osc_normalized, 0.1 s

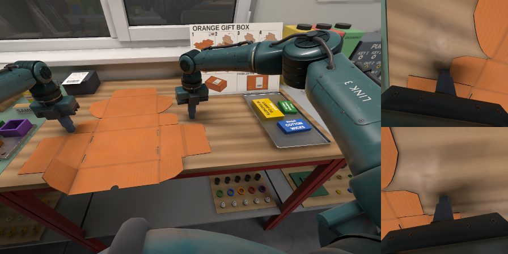R 587 -175 812, 0 -1 -100, -6 -100 1, 0. L 640 263 812, 0 1 -100, -14 -99 -1, 0. Base. Camera 107 -24 1210, 71 -21 -68, -29 -96 0

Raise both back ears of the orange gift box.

[0.000, 0.000, 0.000, 0.000, 0.000, 0.000, 0.99, -0.019, -0.046, 0.000, 0.001, 0.005, 0.017, 1.00, 0.000, 0.000, 0.000]
